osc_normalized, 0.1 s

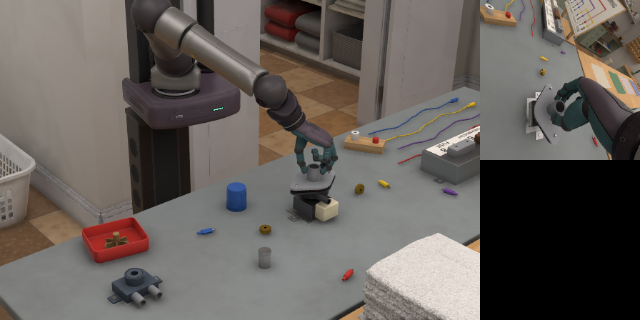R 602 130 120, 3 -2 -100, 33 95 -1, 28, tips 15 24 124, 24 67 125, 6 67 126, -10 41 64, -21 39 58. Base. Camera 2046 -820 1014, -79 41 -45, 46 89 0

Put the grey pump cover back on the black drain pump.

[0.007, 0.002, -0.011, 0.000, 0.000, 0.000, 0.51, 0.000, 0.000, 0.000, 0.000, 0.000, 0.000, 0.000, 0.000, 0.000, 0.000, 0.000, 0.000, 0.000, 0.000, 0.000, 0.000, 0.000, 0.000]
